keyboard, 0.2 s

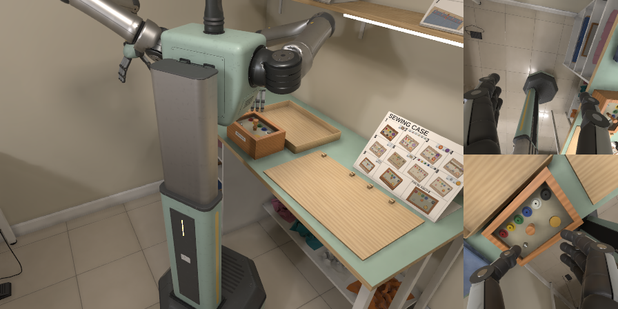R 137 677 1431, 0 100 -1, -7 -1 -100, 64, tips 0 -42 145, 23 40 146, 0 40 146, -23 40 146. L -427 548 1453, 1 100 0, 83 -1 55, 126, tips 0 76 145, 23 -74 147, 0 -74 147, -23 -74 147. Base. Camera 917, 1 56 83, 100 -2 0

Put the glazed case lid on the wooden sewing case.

esc
